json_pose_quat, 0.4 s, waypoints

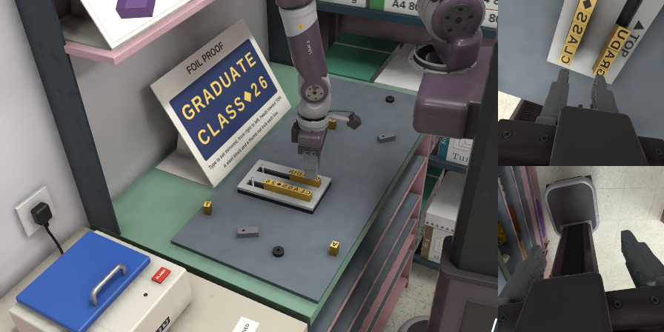R 235 -98 1153, 0 0 -100, 0 -100 0, 94. L -32 432 967, 0 1 -100, 100 9 1, 30. Base. Camera -1025 153 1783, 72 32 -61, 35 -93 -7
{"right": {"position": [0.235, -0.098, 1.153], "rotation": [0.001, 1.000, 0.000, -0.001], "gripper": 0.094}, "left": {"position": [-0.032, 0.432, 0.967], "rotation": [0.002, -0.675, -0.738, -0.006], "gripper": 0.030}, "base": [0.000, 0.000, 0.000]}

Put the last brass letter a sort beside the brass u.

{"left": {"position": [-0.046, 0.408, 0.977], "rotation": [0.002, -0.648, -0.761, -0.001]}}
